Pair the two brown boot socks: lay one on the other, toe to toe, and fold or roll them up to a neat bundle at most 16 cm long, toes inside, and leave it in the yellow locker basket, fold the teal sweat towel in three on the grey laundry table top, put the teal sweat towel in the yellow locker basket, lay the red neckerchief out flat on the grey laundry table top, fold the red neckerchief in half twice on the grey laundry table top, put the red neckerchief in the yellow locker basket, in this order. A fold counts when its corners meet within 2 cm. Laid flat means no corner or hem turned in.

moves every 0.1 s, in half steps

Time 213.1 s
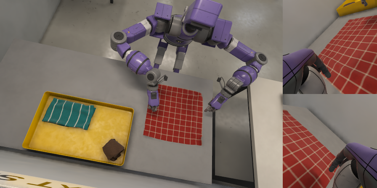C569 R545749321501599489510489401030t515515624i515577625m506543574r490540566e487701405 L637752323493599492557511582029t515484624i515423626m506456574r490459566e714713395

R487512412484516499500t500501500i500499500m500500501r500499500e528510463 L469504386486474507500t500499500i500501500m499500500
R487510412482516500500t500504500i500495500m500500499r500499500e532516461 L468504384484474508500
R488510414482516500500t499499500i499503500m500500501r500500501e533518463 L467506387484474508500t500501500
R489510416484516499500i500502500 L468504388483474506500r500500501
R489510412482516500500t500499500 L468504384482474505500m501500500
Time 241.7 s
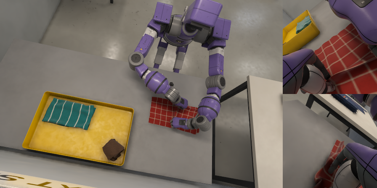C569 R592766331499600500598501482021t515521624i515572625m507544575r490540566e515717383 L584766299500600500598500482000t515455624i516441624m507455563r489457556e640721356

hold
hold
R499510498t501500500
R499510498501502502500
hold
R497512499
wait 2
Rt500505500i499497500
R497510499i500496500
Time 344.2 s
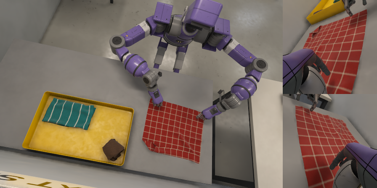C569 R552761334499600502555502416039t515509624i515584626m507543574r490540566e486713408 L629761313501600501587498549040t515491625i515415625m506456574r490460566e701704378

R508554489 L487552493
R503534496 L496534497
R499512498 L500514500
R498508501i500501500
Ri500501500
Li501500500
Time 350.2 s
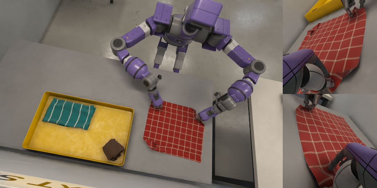C569 R553766333500600500555500416020t515525624i517578625m507543574r490540566e487717407 L628766313500600500587500549000t516448623i515436624m507454564r490457556e699706376

Ri497496500
Rt500502500
R494512501i499495500
Rt500502501
Rt500502501
Rt500503500i499500500
Rt500504500i500499500
R496512500t500504500
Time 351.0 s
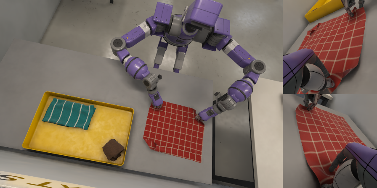C569 R553766333500600501554501416015t515530625i515577626m507543574r490540566e487717406 L628766313500600500587500549000t516448623i515436624m507455564r490457556e699706376

R496510500t500504500
Rt500504500
Rt500505500
hold
Rt500505500
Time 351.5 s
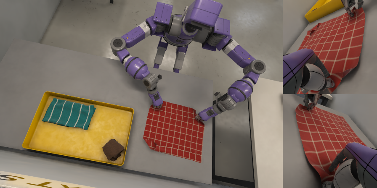C569 R553766333500600501554501416009t515536625i516577626m507543574r490540566e487717406 L628766313500600500587500549000t516448623i515436624m507455564r490457556e699706376

Rt500505500
Rt500505500
Rt500505500
Rt500507500
hold
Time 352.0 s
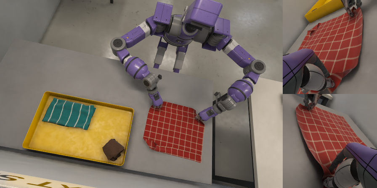C569 R553766333500600501554501416003t515543625i516577626m507543574r490540566e487717406 L628766313500600500587500549000t516448623i515436624m507455564r490457556e699706376

Rt500505499
Rt501508497i500489499m500500499r500500499
Rt501517493i501481496m500500497r500500497
Rt503523489i503472493
Rt502519491i503476493m500500497r500500497
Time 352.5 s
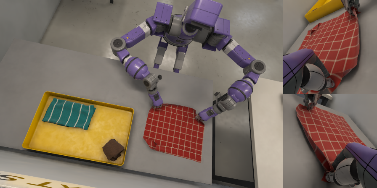C569 R553766333500600501554501416000t516554622i516569624m507544572r490540564e488717406 L628766313500600500587500549000t516448623i515436624m507455564r490457556e699706376

R496510502m500500497r500500497
Rm500500497
Rm500500497r500500497
Rm500500497r500501497
Rm500500497
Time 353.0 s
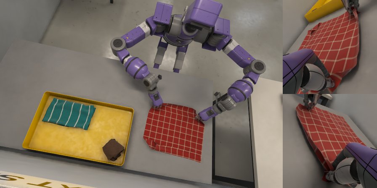C569 R553766333500600501554501416000t516555622i516569625m507545569r490540559e487717406 L628766313500600500587500549000t516448623i515436624m507455564r490457556e699706376

R496508500m500500497r500501498 L503506501
R496488500m500500497r500501498 L503488501
R496462500m500500497 L503462501
R499422494497500499500m500500497r500501499 L497420495500498500500
R499398485496500497500t502517492r500501499 L493394490497496504500
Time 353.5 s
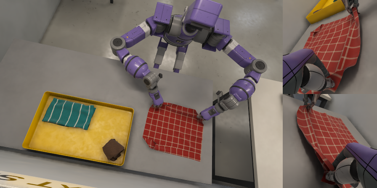C569 R552758332500600501554501416000t516555622i516569625m506546566r490542556e487714406 L628758312501600500587499549000t516448623i515436624m507455563r490457556e700704376

R498388470494502496500e506452486 L486386482496492509500e496462496
R497390454490504494500m500499498 L482390473495488512500e490462494
R496394444487504491500i503478493 L477396467491486513500e484468490
R495398437484504490500 L473398464489484514500e484472490
R494400436481506489500 L472400458488482515500e481470489
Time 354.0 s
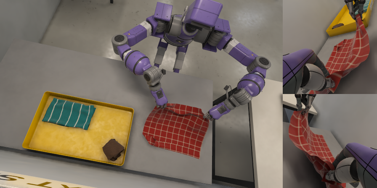C569 R551729320506599491551489415000t516555622i516569625m506546565r490543556e491703401 L622728305491599493581512558000t517448623i515437624m507455563r490457556e697695374

R492402435479508490500 L478404453487482518500e478468487
R490400431477512489500m500499498 L481400445485482519500
R491408433477514489500 L483406439482482518500
R489406429474516489500 L484406434480482519500
R486408429474518489500 L487408430479482520500
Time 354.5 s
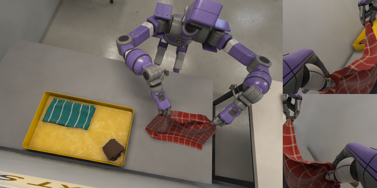C569 R549702301514594470540467414000t516555622i516569625m506546564r490543556e498696394 L616702289477594477566533567000t517449623i515437624m507455563r490457556e689688370

R488408428472518489500 L488410428476480519500t501480490
R488412423470520490500e539470476 L488412423476480519500e458476483
R485426413468522489500e545476473 L485426413472478521500e451478478
R483446403464524491500e551490468 L484446403470476520500
R482474393462524492500e558504464 L482476393467476519500
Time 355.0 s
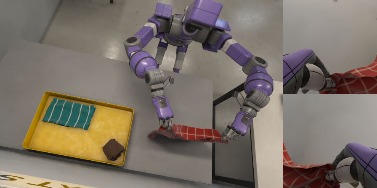C569 R545681278514581444520442421000t516555622i516569625m506546564r490543556e510689386 L612681266467581452545558568000t517449623i515437624m507455563r490457556e676683364

R482498390463524494500 L480500389466476517500
R486512406469520496500 L484512407471480514500
R490514431477516498500 L488514432479484508500
R493508463485510501500 L494508462487490505500
R498504487
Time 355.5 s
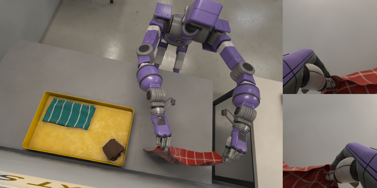C569 R542681257507566425507425434000t516554622i516568625m506546564r490543556e526692378 L608681245468566432528575559000t518450623i515438624m507455563r490457556e660688357

hold
hold
hold
hold
R500500500499500498500
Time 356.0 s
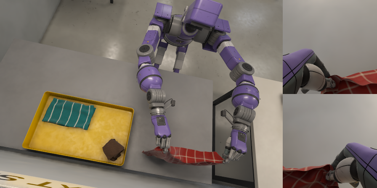C569 R542681256506565424507424435000t516554622i516568625m506546564r490543556e526692378 L608681245468565431528576559000t518450623i515438624m507455563r490457556e660688357

R501502502 L501502502
R501516511502498499500 L505516509504502498500
R501532524507494501500 L507532523508506498500
R504544552514488502500 L513544552512512494500
R512546581521484501500e409522542 L517546579518516491500e593504534
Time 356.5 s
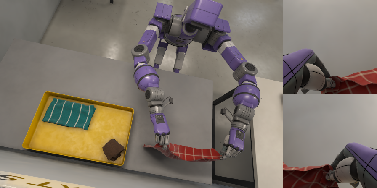C569 R542687262509569428509427432000t516554622i516568625m506546564r490543556e517696381 L610688250467569436532572561000t518450623i515438624m507455563r490457556e669689359

R515542600526482503500 L520542597521520489500e591496539
R518538605527480504500 L518536607524520486500
R519542605528478506500 L518540605524520486500
R519548605529478508500 L517548604524522486500
R517558595526480507500 L515560596521520485500
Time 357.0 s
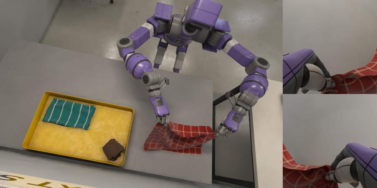C569 R547699290516583447525445420000t516554622i516568625m506546564r490543556e497700394 L615699278467584456550555567000t517449623i515437624m507455563r490457556e690690370

R515572587524482508500e458512541 L514570589520518483500e547512535
R515578582522482509500 L513578583519518484500e540516531
R516580580522482509500 L512580581520518486500e535516529
R516584580522482509500 L512584581519518484500
R515582578522484509500 L513580579517518485500
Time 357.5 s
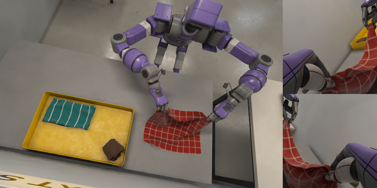C569 R551720313516593467541464417000t516554622i516568625m506546564r490543556e488705404 L619720301475593475567536565000t517449623i515437624m507455563r490457556e701695379

R516580580521484510500 L513580579516518483500
R518582580522482512500 L512582581516516483500
R517580579522482512500 L511582580516516483500
R516580580519484511500e488512522 L511582580514516484500
R515580582517488512500 L513580583512514483500
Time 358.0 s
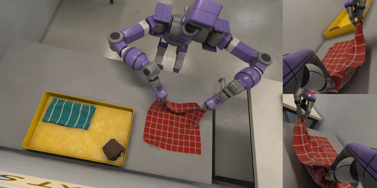C569 R555742335509599486556483419000t516554622i516568625m506546564r490543556e483710412 L623742323487599490580516557000t517448623i515437624m507455563r490457556e708700386

R517576581514490511500 L513574583511510486500e521510528
R518574580513492507500 L512574581510506488500
R514568571509496504500 L509566572507504492500
R512556550 L504556552
R509540522 L501540524500502500500i504520493
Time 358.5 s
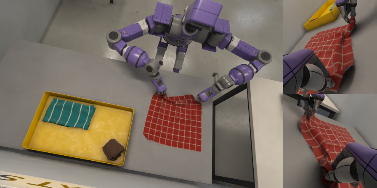C569 R559760354504600495561494421000t516554622i516568625m506546564r490543556e480715418 L626760342496600497584505553000t516448623i515437624m507455563r490457556e713704393

R505532506 L498534505
R503526496499498498500 L496526497499500503500
R502514495 L496514497
R501506497499500498500
R500500500
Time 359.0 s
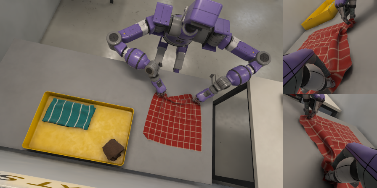C569 R560766354505600495562493422000t516554622i516568625m506546564r490543556e481718418 L625766343494600497585507553000t518448623i517437625m507455563r490457556e713706393

hold
hold
R500500500497500499500t501516492i502480494 L500500500499500503500t500482492i501519493
R500500500496500500500t500498499i501490497m500499501r500499503 L500502500497500504500t499499499i500508498m500501503r500501503
R499500503t499472503i500506500m500498506r500498508 L503502501t498527503i499490501m500503506r500503506
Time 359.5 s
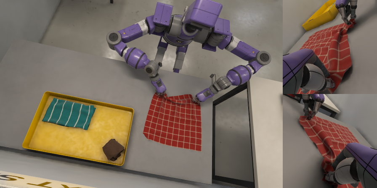C569 R560766354505600493562491422000t516552623i516567624m506545565r490542557e480718419 L625766343493600495584509553000t517450624i516436625m507456564r490458558e713706393

R497500504t499459503i500516501m500498509 L504500503t499539502i500480501m500501509r500503507
R498500505t500465501i499520501r500499506 L504500504t499541500i499478501r500501507
R497504508t500466498i500511500m500500505r500500504 L505504506t499533498i499487500m500499505
R496506509t500474497i500503500 L508506507t500525496i500496500
R494506510t500479497r500500501 L508506507t500518497
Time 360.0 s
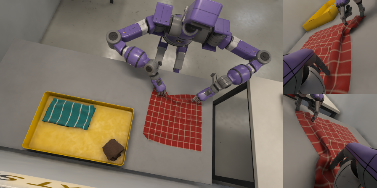C569 R559765356505600493562491422041t516508623i515584625m506544574r490541566e480718420 L626765344493600495585509553043t515494623i515415626m507456574r490460566e714706395

R496504509 L508504507
R496504509t500495499 L508502507t502503499i500501500
R497502508t500501500 L506502508t501497500
R496502509t500504501 L505502506t501494501
R496502509t500506501 L507500505t500493501
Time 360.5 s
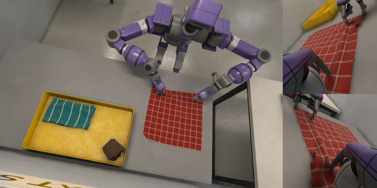C569 R558765358505600493562491422048t515501622i515584626m506544574r490541566e479718423 L628765346493600495585508553048t516499622i515416626m507456574r490460566e715706398

R495502507t501507501 L507500505
R496502506t501505501 L505502506t500496500
R497502508t501504501 L505502506
R497502508t501503500 L505500506t500497501
R497502508t501503500 L506500508t500497501
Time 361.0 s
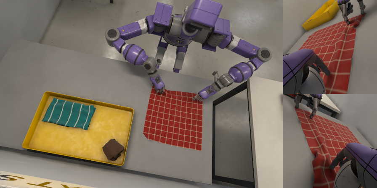C569 R557765360505600493562492422041t515508623i515584626m506544574r490541566e478717425 L630765348493600495584508553041t515492623i515416626m507456574r490460566e716707400

R496502509t501503500 L506500508
R496500509 L507500505t502498500
R497500508t501501501 L507500505
R497500508 L505500506t503499500
R497500508t500501500 L505500506
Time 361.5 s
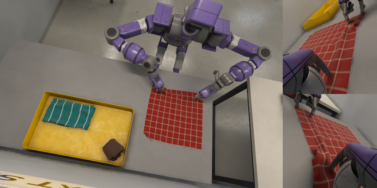C569 R556765363505600493562491422037t516512624i515584626m506544574r490541566e477717427 L632765350493600495584509553038t517489623i515416626m507456574r490460566e718707403

R496498506 L504496504t502500501
R498478501503500501500t501499500e500482496 L503476501502500499500t501500501
R498454492504502503500t500498501 L500454491503498496500t498501501
R490436467506516504500 L498436465504486494500t497501501
R479432441507530505500t499498501 L497432437505470493500
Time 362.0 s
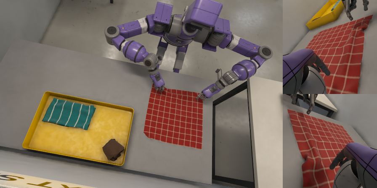C569 R554755359503600496555495417039t516510624i515584626m506544574r490540566e477713425 L632755345496600497581505559039t516490624i515416626m507456574r490460566e717705402

R469442417507544505500 L498442411506456495500e469474435
R466462410505552502500 L498464403504448496500e462472434
R471476421503546501500 L500476415503454496500
R478484444501532502500 L498486438501466497500
R490492471501518502500 L500494469499482498500
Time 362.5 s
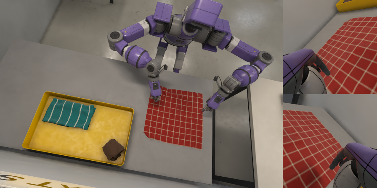C569 R547747340500600500522500402040t515509625i515584626m506544574r490540566e483709412 L632747325500600501554500584039t516490625i515416626m507456574r490460566e709699387

R496498488
hold
hold
R501500502 L500500500
hold
R495502491497504499500t500504500i500496500 L500500496500498500500t500495500i500505500
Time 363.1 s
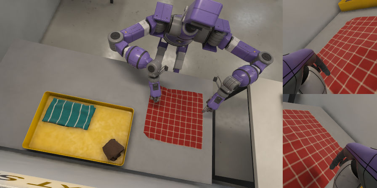C569 R547747340500600500521500402040t515509625i515584626m506544574r490540566e484709411 L632747325500600500553500585039t516490625i515416626m507456574r490460566e708699386

R489504474497510499500 L499502489500492500500t500490500i500510500
R481506454497520499500t500504500i500495500e512498480 L498506483500486500500t500494500i500505500
R471508429496532500500t500503500i500495500e519498470 L498508474500480500500t500501500i500501500
R465510413493540499500t500503500e528504461 L498508465500476500500t500498500i500502500
R462512407491542500500t500503500e534508456 L499508462500474500500t500494499i501509499
